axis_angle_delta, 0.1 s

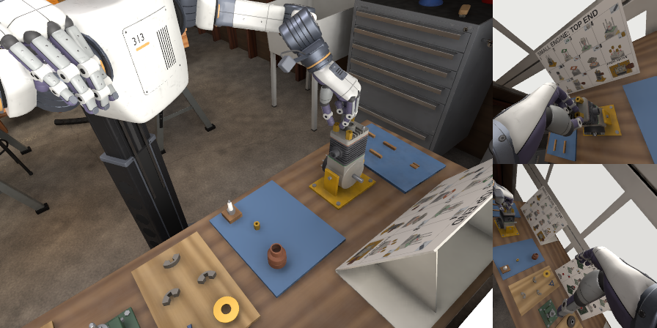R 292 -344 495, 0 0 -100, 100 0 0, 96, tips 15 -12 123, 21 106 124, 4 106 125, -13 107 122, -28 104 102. L 557 61 220, 0 0 -100, -99 15 0, 3, tips 15 -34 124, 16 -60 125, 6 -43 74, -10 -40 66, -21 -39 59. Base. Camera 659 -577 668, -37 65 -67, 91 41 -10

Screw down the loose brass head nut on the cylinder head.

right position: 0.0 0.0 0.0
left position: 0.0 0.0 -0.1; rotation: 0.02 0.01 -1.00 22.0; gripper: 0.0; thumb: 0.1 -1.3 -0.4; index: 0.2 1.2 -0.4; middle: 0.0 0.0 -0.3; ring: 0.0 0.0 -0.3; little: 0.1 -0.1 -0.3
base: 0.0 0.0 0.0
